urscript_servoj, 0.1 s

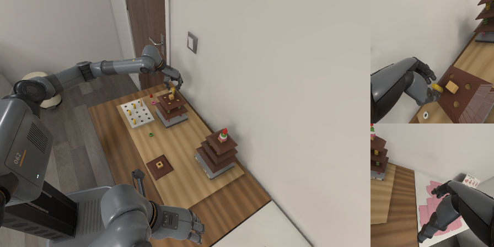R joints 62 96 -42 102 -100 76 -138, 561 -340 1095, 0 -1 -100, 96 -30 0, 96, tips 17 -13 122, 29 106 123, 6 107 125, -18 107 121. L joints 46 63 -29 91 60 -72 24, 690 347 1005, 2 0 -100, -100 7 -2, 29, tips 16 -23 124, 26 -70 125, 6 -69 124, -13 -40 66. Torso joints 603. Base. Camera 530 -440 1664, 19 61 -77, 97 -24 5
servoj([1.0781, 1.6754, -0.7335, 1.7768, -1.7452, 1.3349, -2.4008]) # right
rq_move(0) # right
set_thumb([0.017, -0.013, 0.122]) # right
set_index([0.029, 0.106, 0.123]) # right
set_middle([0.006, 0.107, 0.125]) # right
set_ring([-0.018, 0.107, 0.121]) # right
servoj([0.8110, 1.1012, -0.4986, 1.5935, 1.0495, -1.2536, 0.4239]) # left
rq_move(177) # left
set_thumb([0.016, -0.023, 0.124]) # left
set_index([0.026, -0.070, 0.125]) # left
set_middle([0.006, -0.069, 0.124]) # left
set_ring([-0.013, -0.040, 0.066]) # left
set_torso([0.603])
set_base([0.000, 0.000, 0.0000])

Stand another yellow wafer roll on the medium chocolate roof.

servoj([1.0775, 1.6773, -0.7330, 1.7783, -1.7443, 1.3342, -2.4004]) # right
servoj([0.8346, 1.1208, -0.4746, 1.6069, 1.0868, -1.2934, 0.4040]) # left
rq_move(176) # left
set_ring([-0.013, -0.040, 0.067]) # left
set_base([0.000, 0.000, -0.0001])
